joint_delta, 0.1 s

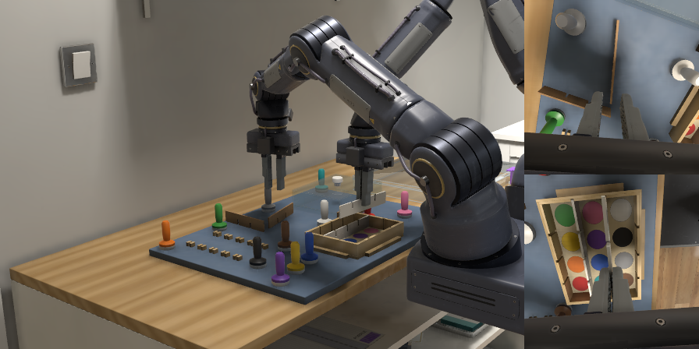R joints -39 41 -7 109 -15 41 133, 379 10 112, 0 6 -100, -100 -4 0, 2. L joints -16 65 5 53 -26 71 -46, 614 26 111, 0 1 -100, -97 -26 0, 20. Torso joints 526. Base. Camera -535 1257 575, 67 -70 -25, -73 -69 -4

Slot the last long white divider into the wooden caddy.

R500500500500500500500498 L487513501483502507509500
